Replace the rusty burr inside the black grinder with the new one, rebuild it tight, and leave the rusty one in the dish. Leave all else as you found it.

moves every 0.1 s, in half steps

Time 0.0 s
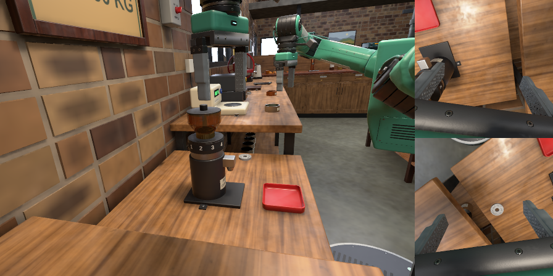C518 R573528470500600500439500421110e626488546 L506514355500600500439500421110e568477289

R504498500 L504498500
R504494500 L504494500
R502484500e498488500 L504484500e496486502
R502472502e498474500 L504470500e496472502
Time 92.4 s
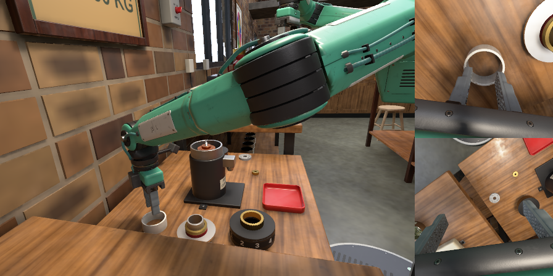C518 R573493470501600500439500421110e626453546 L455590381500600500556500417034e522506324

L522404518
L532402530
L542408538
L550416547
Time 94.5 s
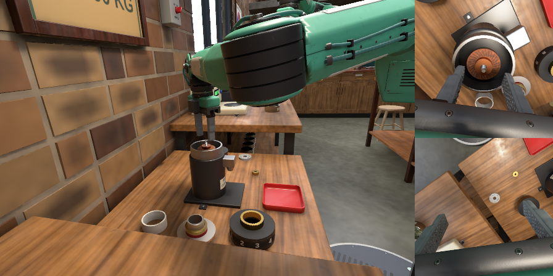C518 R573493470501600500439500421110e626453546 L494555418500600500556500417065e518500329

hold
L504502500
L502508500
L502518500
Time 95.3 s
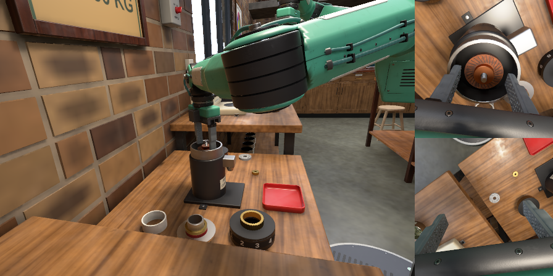C518 R573493470501600500439500421110e626453546 L494563418500600500556500417065e519503329

L502518500
L502508500
hold
hold
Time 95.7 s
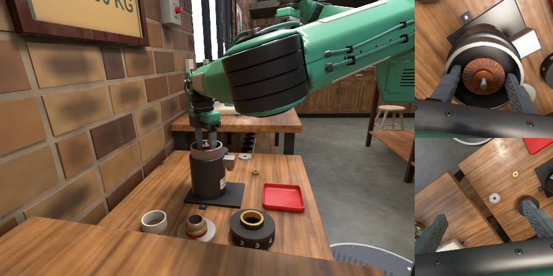C518 R573493470501600500439500421110e626453546 L493566418500600500556500417065e519504329

L504498500500500500460
L504498500500500500460
L502496500500500502460
L502496500500500502490
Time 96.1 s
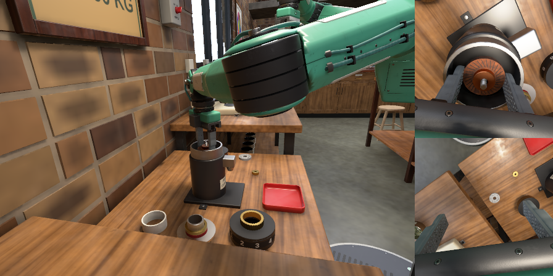C518 R573493470501600500439500421110e626453546 L494566418500600500556500417056e519504329

L504496500500500500490
L504486500500500500490e496490504
L502468500
L502442500
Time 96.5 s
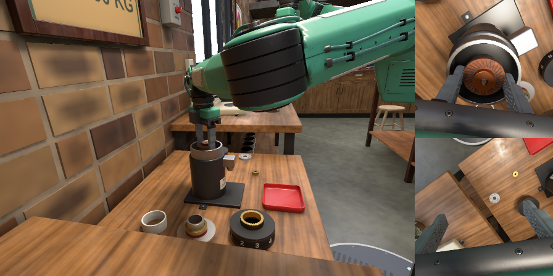C518 R573493470501600500439500421110e626453546 L493562418500600500556500417056e519502329

L510424498
L542434488
L578460479
L598492473
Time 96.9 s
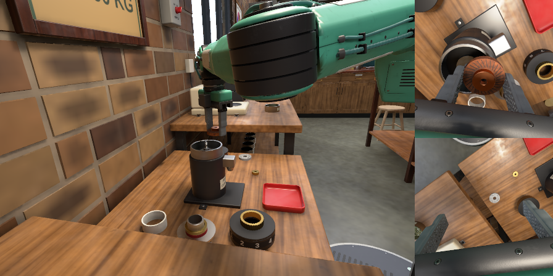C518 R573493470501600500439500421110e626453546 L505551415499600500556500417056e520498325

L604514471
L602530471
L598542471
L596550473e516506476
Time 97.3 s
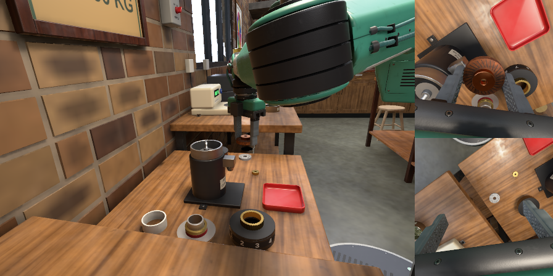C518 R573493470501600500439500421110e626453546 L526559408499600500556500417056e525498317

L592556475e512508484
L586564477e510516490
L578572479
L570580483
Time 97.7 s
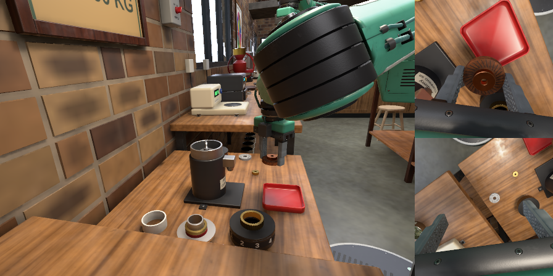C518 R573493470501600500439500421110e626453546 L544575403499600499556500417056e527502314

L558586487
L542586490
L528580492
L516558496502500498500
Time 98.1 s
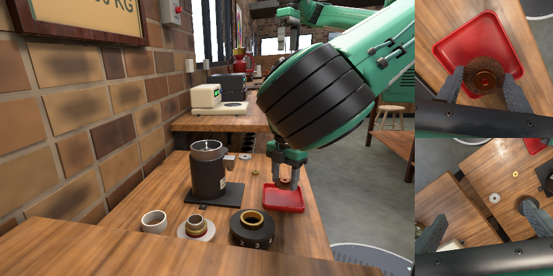C518 R573493470501600500439500421110e626453546 L552594401500600499556500417056e529511316

L506536498
L502514500
hold
hold
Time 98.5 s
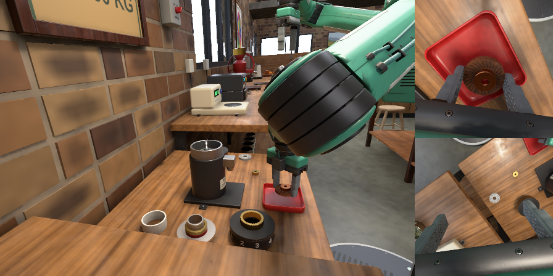C518 R573493470501600500439500421110e626453546 L552597400500600500556500417056e530513316

L500504504
L496512506
L498526504e494508512
L502536500
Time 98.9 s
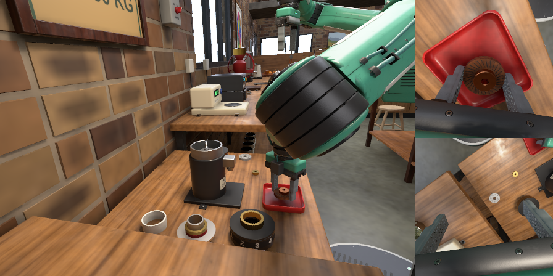C518 R573493470501600500439500421110e626453546 L551602401500600500556500417056e529514318

L502528500
L502514500
L502504500
hold
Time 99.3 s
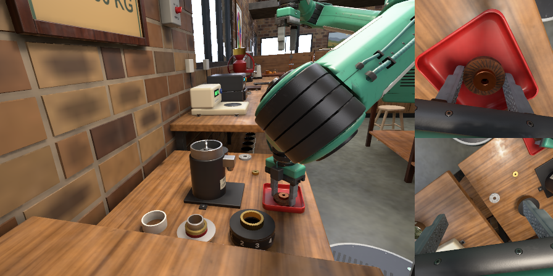C518 R573493470500600500439500421110e626453546 L551606401500600500556500417056e529516319

hold
L502500500
L502502500
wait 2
L502504500500500502510
L502504500500500502509
hold
